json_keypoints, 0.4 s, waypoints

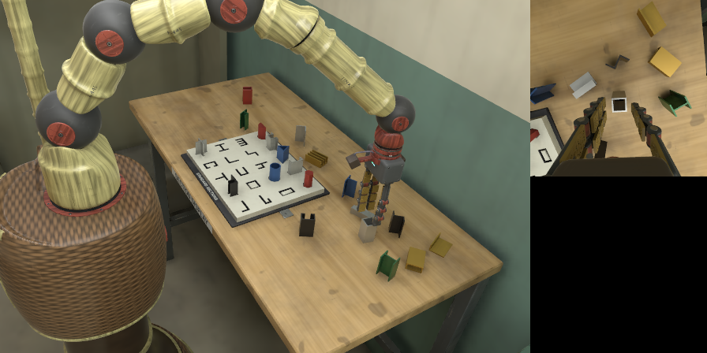R 683 -228 95, 0 0 -100, -9 -100 0, 46. Base. Camera 70 -939 876, 32 72 -61, 93 -37 4
{"arm": {"points": [683.0, -228.2, 214.6, 685.8, -195.5, 94.5, 680.2, -261.1, 94.6]}, "base": [0.0, 0.0, 0.000]}

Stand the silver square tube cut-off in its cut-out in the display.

{"arm": {"points": [684.5, -229.1, 178.5, 685.3, -215.2, 58.5, 683.2, -243.0, 58.5]}}
